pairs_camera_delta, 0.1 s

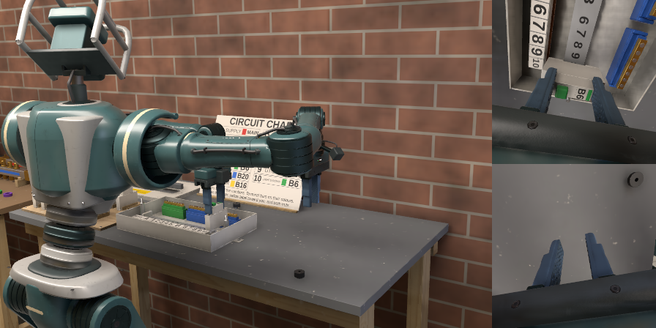R 166 92 1451, 3 97 23, -58 20 -79, 30. L -89 123 1619, 3 97 22, 59 -20 79, 44. Base. Camera 569, -3 -97 -23

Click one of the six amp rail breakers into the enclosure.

R: position x=+0 y=+0 z=+0 | L: position x=+1 y=+6 z=+1 grip=-8
